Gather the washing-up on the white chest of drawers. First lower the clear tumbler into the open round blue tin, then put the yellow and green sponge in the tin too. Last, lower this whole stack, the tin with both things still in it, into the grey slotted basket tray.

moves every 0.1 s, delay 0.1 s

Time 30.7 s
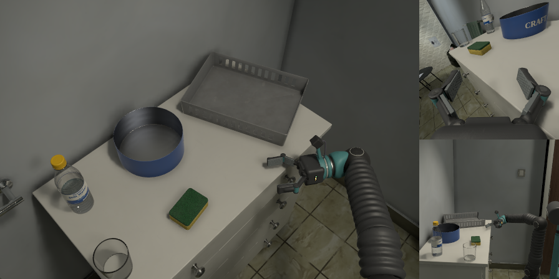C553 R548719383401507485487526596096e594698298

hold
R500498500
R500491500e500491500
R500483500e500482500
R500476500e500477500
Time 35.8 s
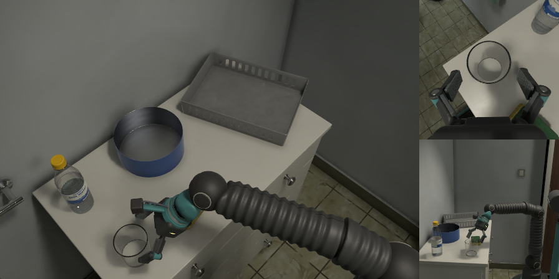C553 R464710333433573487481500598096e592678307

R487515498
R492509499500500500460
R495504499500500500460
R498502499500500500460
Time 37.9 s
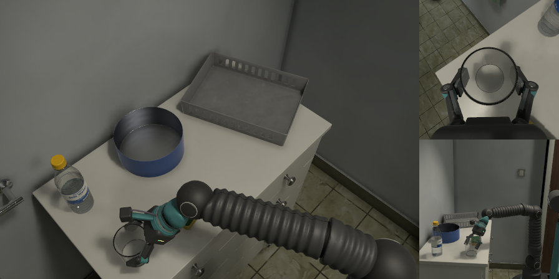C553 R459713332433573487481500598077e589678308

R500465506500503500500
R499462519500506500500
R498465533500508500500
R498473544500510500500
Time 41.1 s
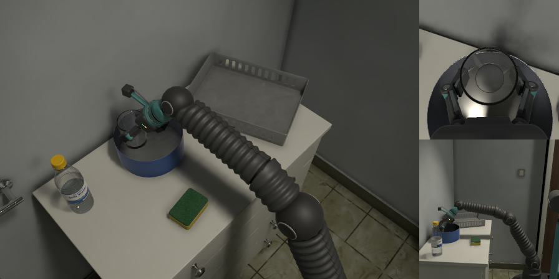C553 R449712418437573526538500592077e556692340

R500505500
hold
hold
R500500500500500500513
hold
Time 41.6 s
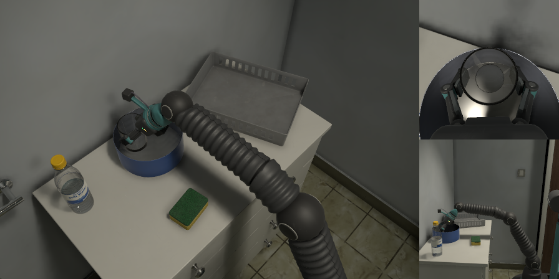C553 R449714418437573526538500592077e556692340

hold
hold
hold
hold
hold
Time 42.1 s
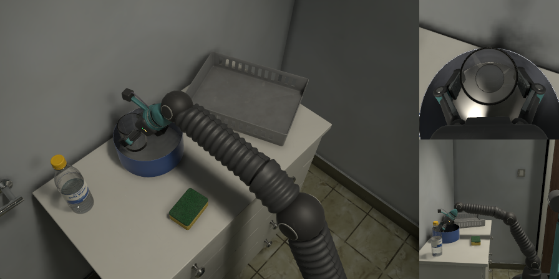C553 R449714418437573526538500592090e556692340

hold
R502498500
R506494498
R512486495
R519478492
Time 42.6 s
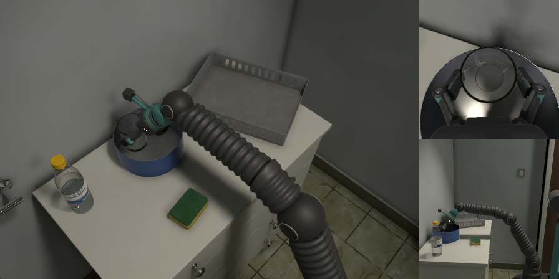C553 R450712417437573526538500592090e558691339

R522474491
R521476491
R516481493
R511487495
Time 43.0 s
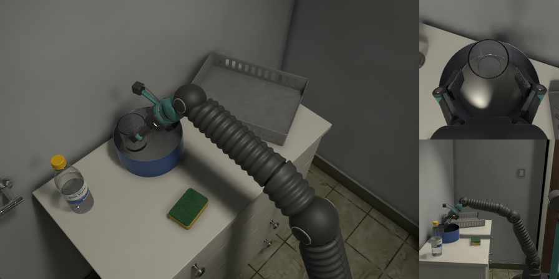C553 R459702414437573526539500592090e564687335

R505494498
R502498499
hold
hold
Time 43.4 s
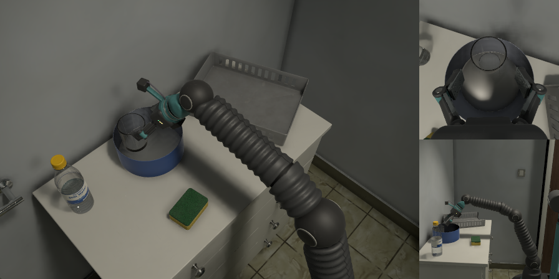C553 R461700413437573526538500592090e564687335

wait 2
R502499498501498500500
R505499494501496499500
R509498489501492499500
R513499484502488498500
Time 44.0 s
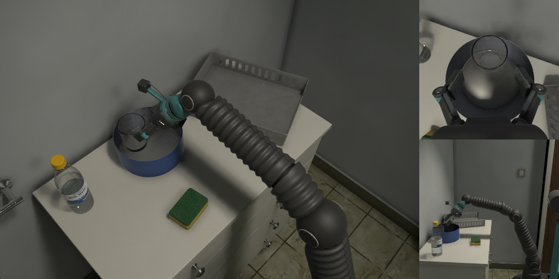C553 R462700411437573524535499594090e566686333

R517499480502485498500
R519498477502484497500
R519499476503483497500
R519500475503482497500
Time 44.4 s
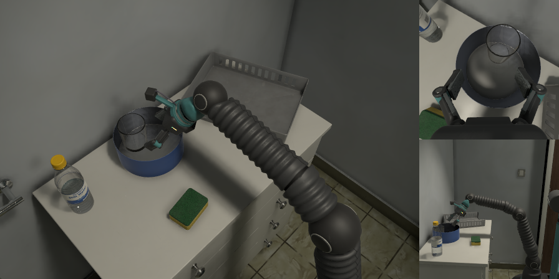C553 R470699402435575513513495599090e573683328

R520501476503482498500
R519502477503482498500
R519503476503482498500
R519503477503482498506
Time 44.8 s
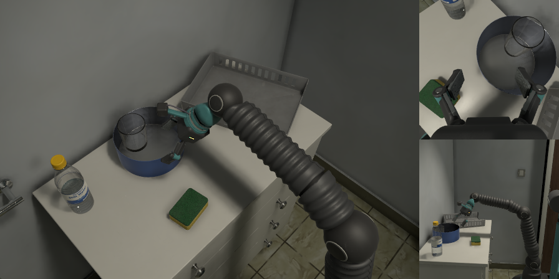C553 R478700392435576500487489599090e579681323

R519503477503482498500
R519504477503482498500
R518505477503482498500
R519506477503482498500
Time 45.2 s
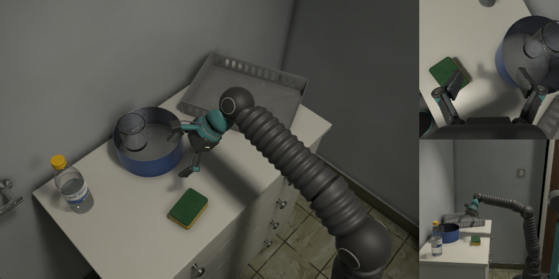C553 R486701382439578487461485591096e584679319

R519507478503482499500
R519506478503482499500
R517507480503483499500
R515507481503484499500
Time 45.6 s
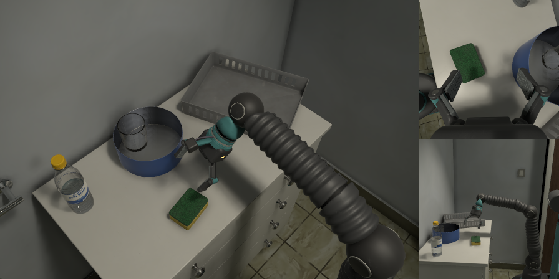C553 R494704373445580475439481577096e587679315

R513506484502487499500
R510505488501490499500
R507503492501493500500
R504502495501496500500
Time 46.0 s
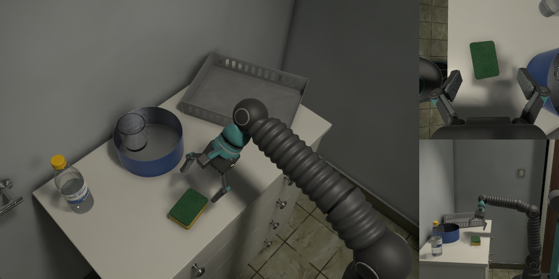C553 R499707367450581469426479564096e589678312

R502501498500498500500
hold
hold
hold
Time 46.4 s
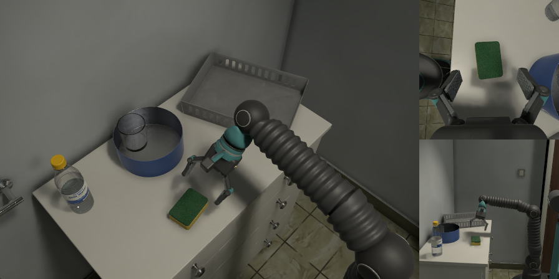C553 R500707366451581468424479562096e589678312

R497505498
R494511495
R489519492
R486524490
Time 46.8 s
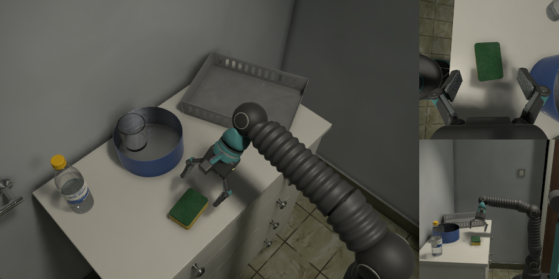C553 R498710365451581468424479562096e590678312

R485526489
R487523490
R491517493
R494510496500501500460
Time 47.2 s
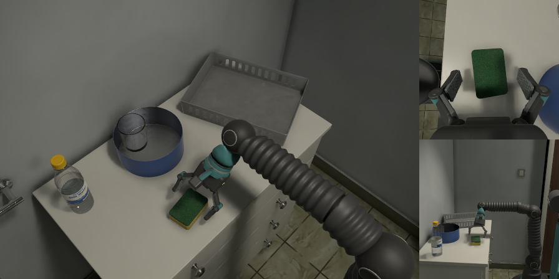C553 R492720360451581468424479562096e589678311

R497504498500501500460
R499501500500500500460
R500500500
hold
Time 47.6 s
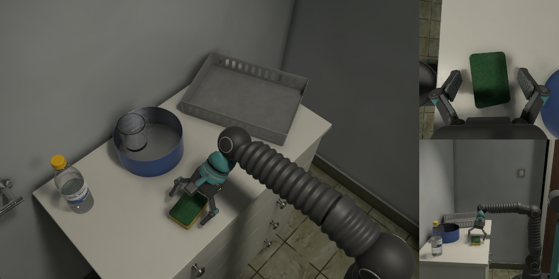C553 R491722360451581468425479562091e589678311

R500500500500500500463
hold
hold
hold
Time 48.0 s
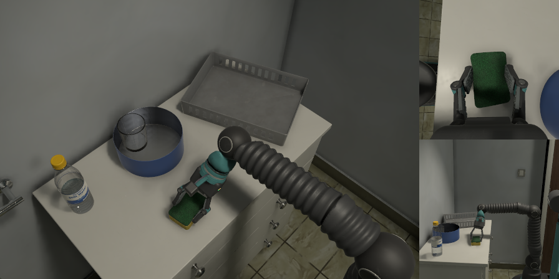C553 R491722359451581468425479562051e589678311

hold
R500496500500502500500
R500489500500505499500
R500477500499508498500
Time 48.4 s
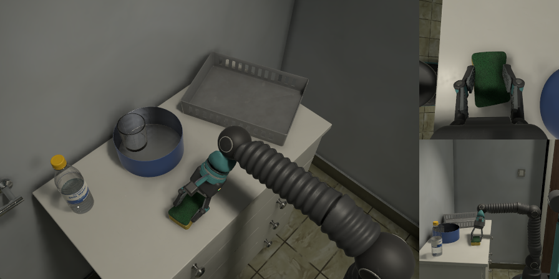C553 R491721360451581469426479564049e590678311

R500466501499512498500
R499459502498516498500
R498457503498518498500
R496463508498518497500
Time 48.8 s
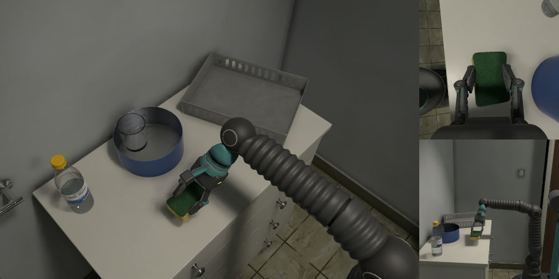C553 R491706360448582477439483577049e591678310

R495469512497518498500
R492478518497518498500
R490483522498519498500
R488490526498519498500
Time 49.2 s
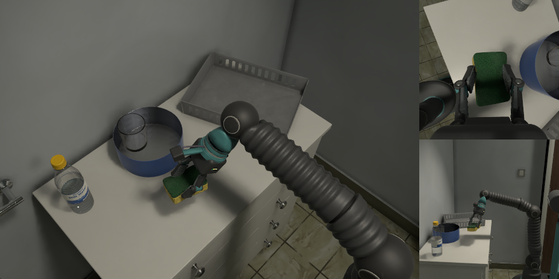C553 R488694366446584488461488591049e586679313

R487494529498518499500
R485499533498518499500
R485502534498519499500
R485502535498519499500
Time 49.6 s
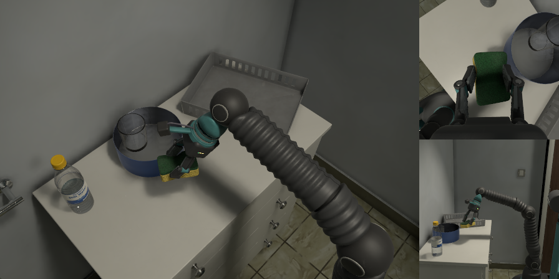C553 R482692379447585500487492599049e579680320

R484502536498519499500
R484503537497518500500
R484503536497518500500
R485503535498518500500
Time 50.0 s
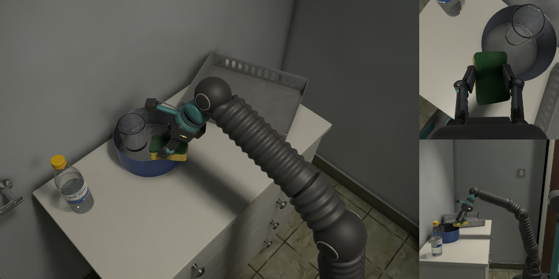C553 R476693394449586510515497599049e568684330

R485503532499517499500
R488502527499514500500
R490502522499510500500
R494500515499507500500
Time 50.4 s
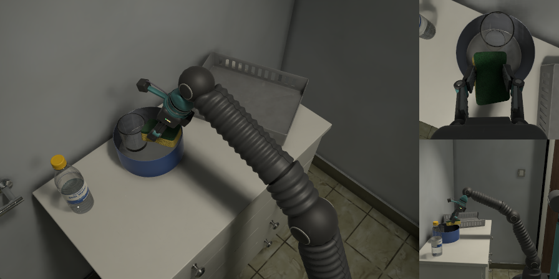C553 R470694407453586519536499593049e559690339

R496501509499504500500
R499499504500502500500
hold
hold
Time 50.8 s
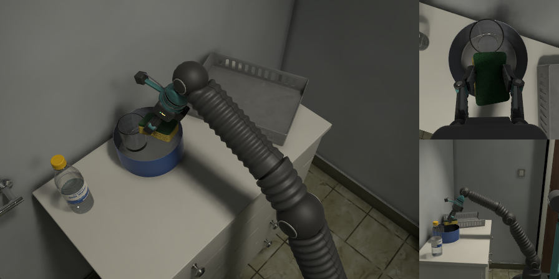C553 R468694410455587521542500591049e556693342

R500500499
R500501499
R501505499
R502511499
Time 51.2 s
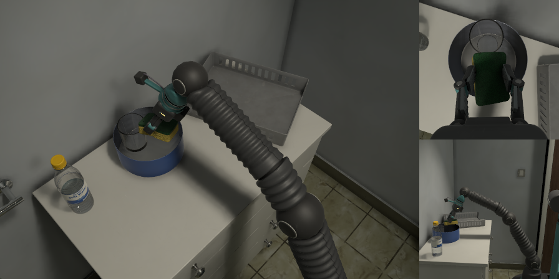C553 R468695410455587521542500591049e557692341

R502522499
R502533500
R501539500499500497500
R500538500497500494500
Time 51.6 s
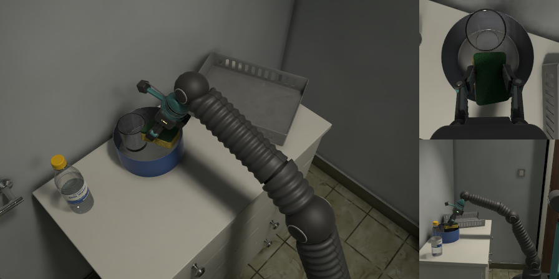C553 R469706410455587521542500591049e562688336

R499533500497500494500
R500526500498500496500
R500517500
R500511500
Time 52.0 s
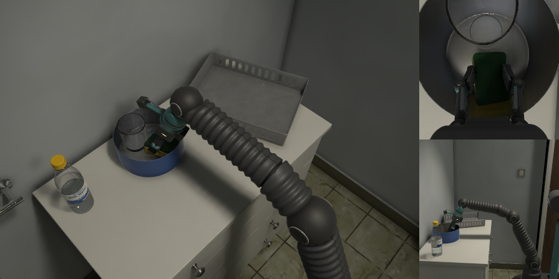C553 R469719410461591518541500591049e561689337

R501505500
hold
hold
R500501501500500500520
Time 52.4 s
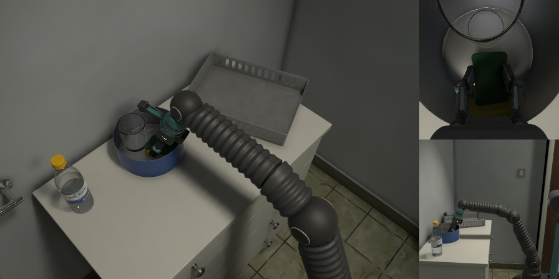C553 R469720410461591518541500591050e561688336

hold
hold
hold
hold
hold
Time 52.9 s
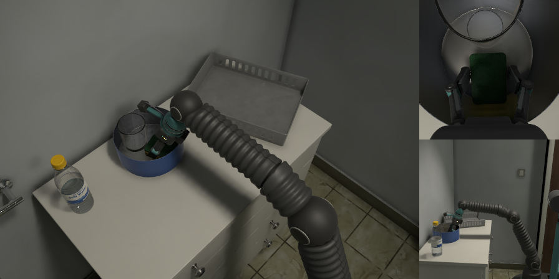C553 R469721410462591518541500591070e561688336

R500497500
R500491500
R500481500
R500470500501500501500
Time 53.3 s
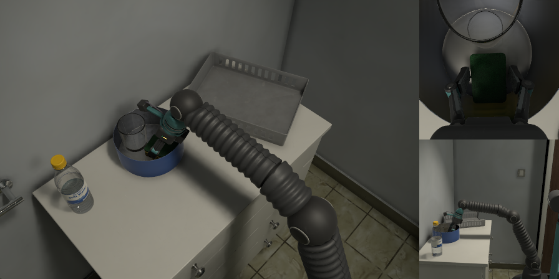C553 R469718410461591518541500591070e560689337

R502461504502499505500
R506456512504498510500
R512463523506500512468
R517478533506502512500
